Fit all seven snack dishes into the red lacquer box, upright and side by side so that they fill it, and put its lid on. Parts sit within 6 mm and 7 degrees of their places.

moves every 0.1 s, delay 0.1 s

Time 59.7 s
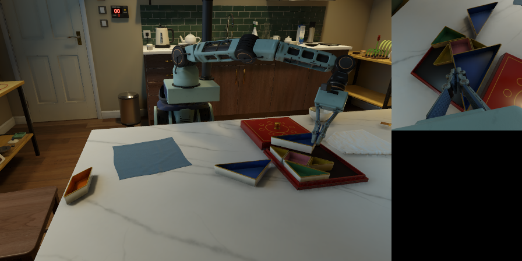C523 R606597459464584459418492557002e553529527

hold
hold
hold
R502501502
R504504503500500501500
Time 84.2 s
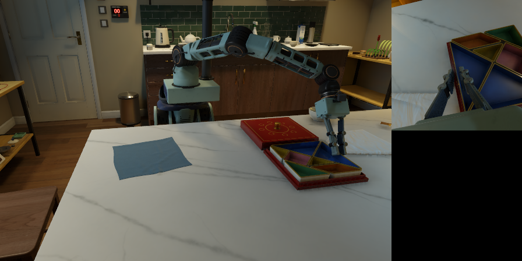C523 R625605455504581442402492482017e542520519

hold
R499493505
R498485511500500500527
R496475518500497500500
R493470524500494500500
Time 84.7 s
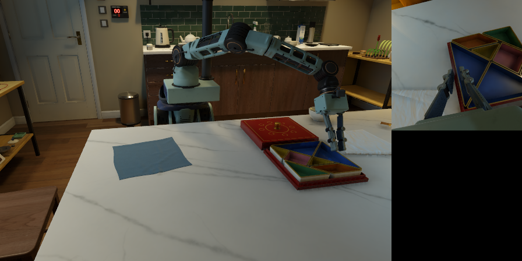C523 R624601458505581442402492481023e541517519

R488467531501491499500e470461497
R482469537501488499500e462458498
R474479538501487499500
R469489540501487499500
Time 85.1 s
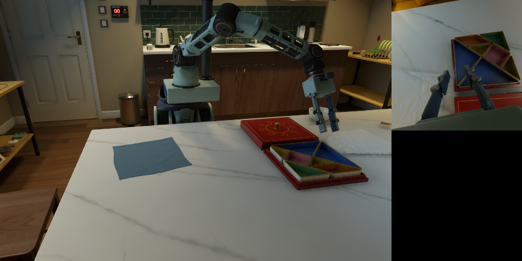C523 R618588472515581443406494467044e529501518

R465497540502487499500
R464500540502487499500
R463501540502487499500e461474508
R462500541502486500500e461476511
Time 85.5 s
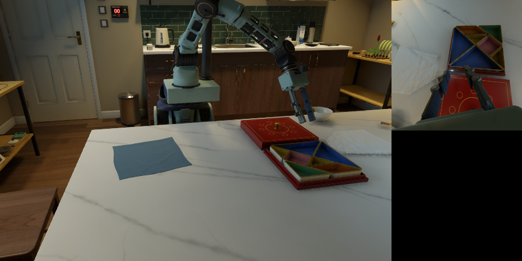C523 R603586489527581448414496449044e512485521

R463500539502487500500e463476514
R464501539502487499500e465477517
R465503540502487499500e467480517
R467506537502487500500e470486515
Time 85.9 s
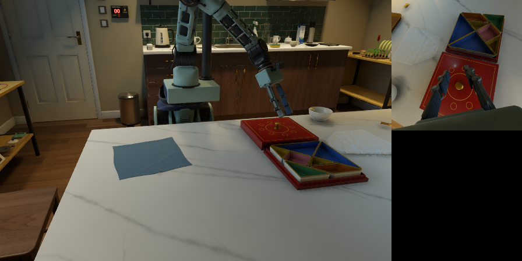C523 R588586507538581456426498433044e496475528

R477511527502490500500e480496504
R490515514501493500500
R498511506501496500500
R499504502
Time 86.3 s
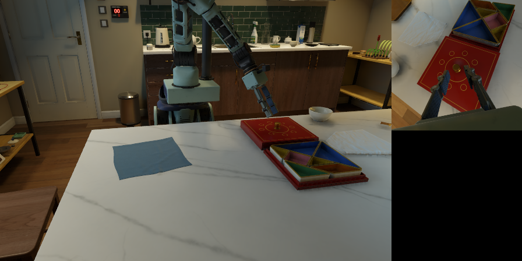C523 R580591517544582462436499424044e488473530

hold
hold
hold
hold
R504507496
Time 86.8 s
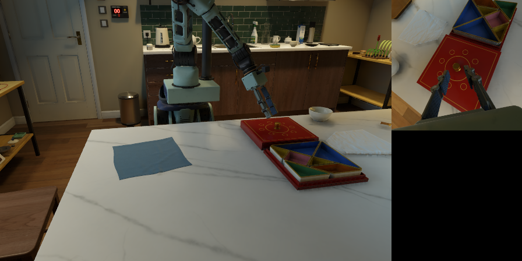C523 R580591517544582463436500423044e487473529

R508514493
R511519492
R511519492501499500500
R508515493
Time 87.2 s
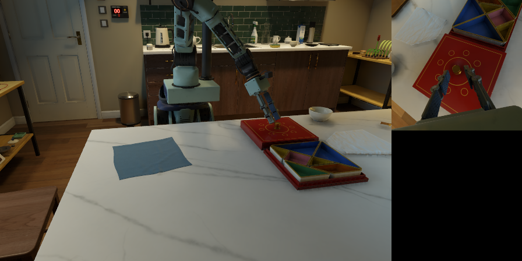C523 R583598514544582463436500423044e491479523

R504510496500500500500
R502504499
R501501500
hold
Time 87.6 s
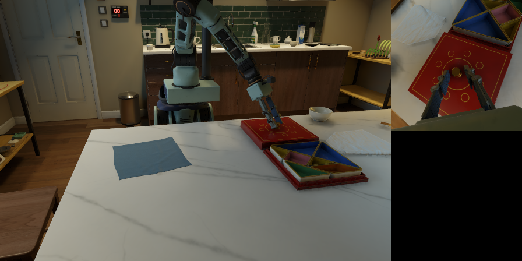C523 R585601512544582464436500423044e493484519

R500500500500500500460
R500500500500500500460
R500500500500500500460
R500500500500500500466
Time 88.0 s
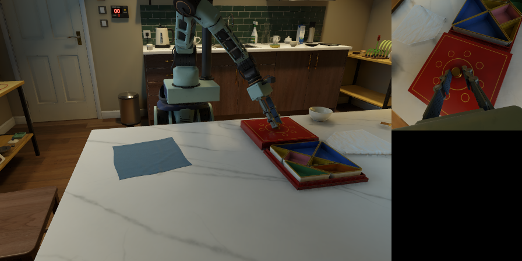C523 R585601512544582464436500423028e493484519

hold
hold
hold
hold
R500490500
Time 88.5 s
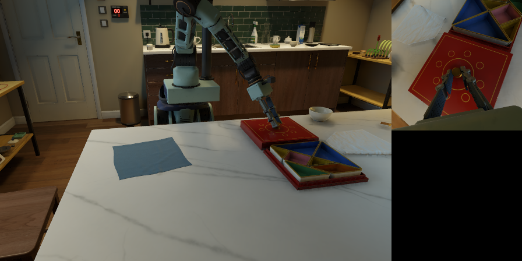C523 R585601512544582464436500423025e493484519

R500480500
R501470498
R502466492e489475526
R504469476
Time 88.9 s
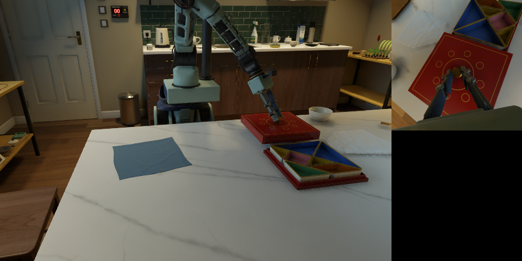C523 R585592512544582464436500423025e491477525

R507478460
R510487447
R510495444
R510499444e498523475
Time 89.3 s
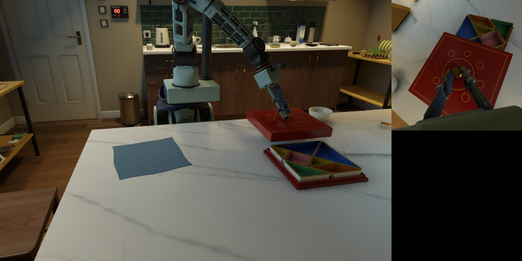C523 R588584494544583465436501423025e488473529

R510499445e497527473
R510499443499501499500
R510500444
R509502445
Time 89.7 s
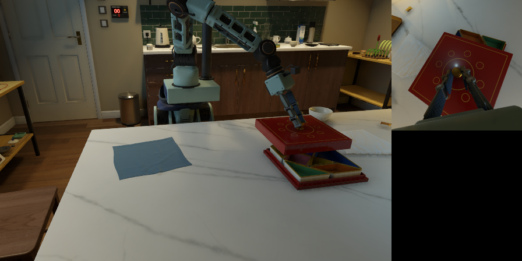C523 R592584469544583465436501423025e487485517

R509504447
R507509460
R505512475
R502508489
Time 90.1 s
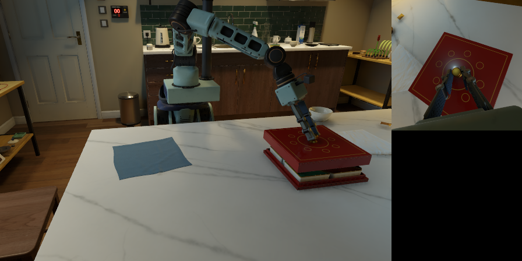C523 R596588450544583465436501423025e489499508

R501502497
hold
hold
R501501503501500500500
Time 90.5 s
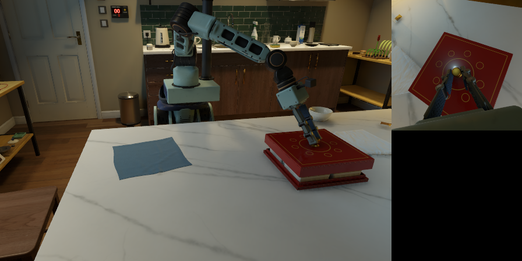C523 R596589448544582464436500423025e491501507

R502503504501499500500
R502506503501499500500
R501509501
R500511501
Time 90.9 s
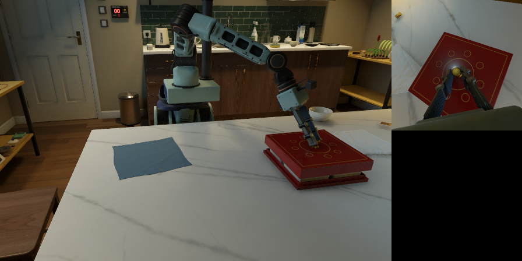C523 R597591449544583465437502423025e491502506

R500511501
R499510500
R500510500
R500508500
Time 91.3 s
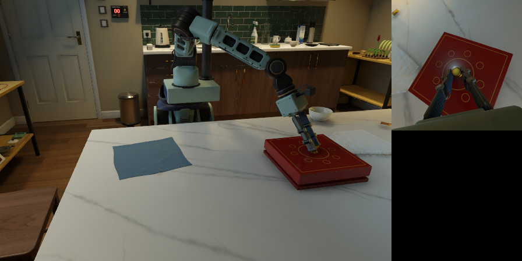C523 R597596449544583465437502423025e492504505

R500504500
R499501501
hold
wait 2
R500501500500500500525
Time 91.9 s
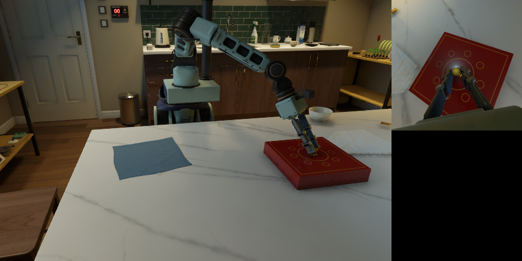C523 R597598449544583465437501423025e493505505

hold
hold
hold
hold
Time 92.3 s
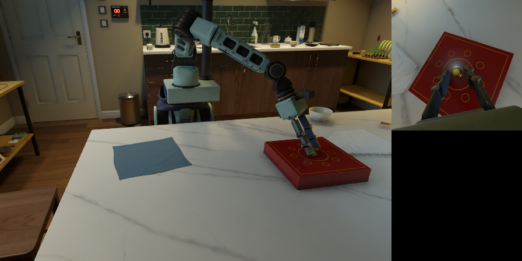C523 R597598449544583465437501423049e493505505

hold
R498495502
R493487505
R488473508
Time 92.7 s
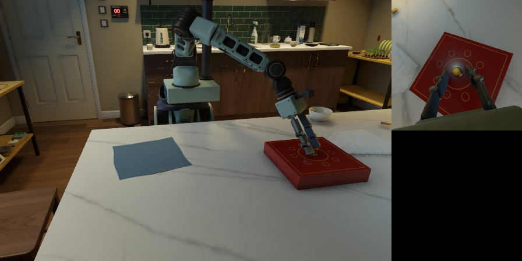C523 R596597449544583465437501423050e492504505

R484459511
R486450511e477476514
R491447508
R495454504
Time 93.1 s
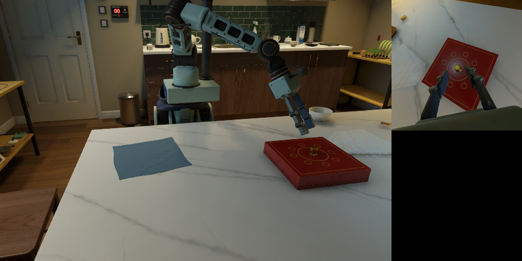C523 R590579454544582465437501423050e484494511

R497466503
R498481501
hold
hold
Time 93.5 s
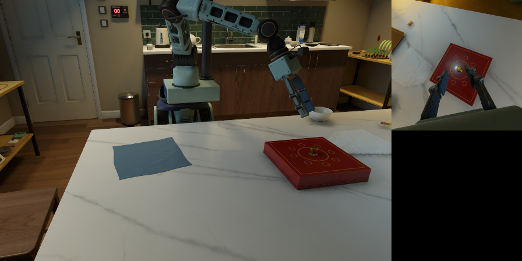C523 R589566455544583465437501423050e480489514

R500500500
hold
hold
hold
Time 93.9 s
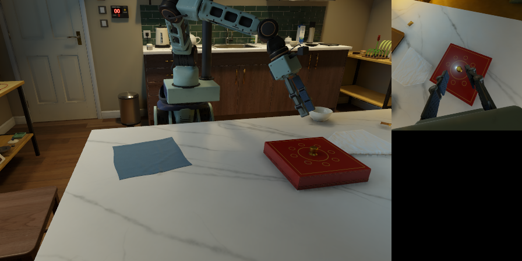C523 R589566455544583465437501423050e480489514

hold
hold
hold
hold
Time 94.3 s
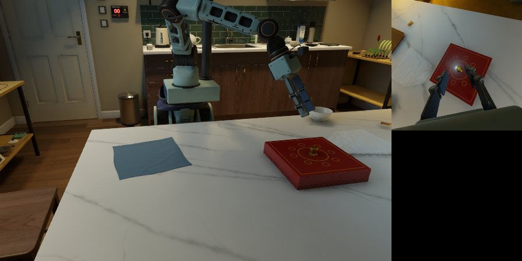C523 R589566455544583465437501423050e480489514

done
